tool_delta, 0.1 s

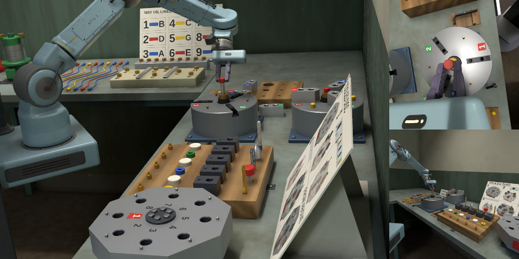R 37 455 1682, -16 76 -63, -97 -2 23, 17. Base. Camera 622, -3 35 94, 100 9 0

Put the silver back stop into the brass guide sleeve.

R497500504500500500484 B500500500
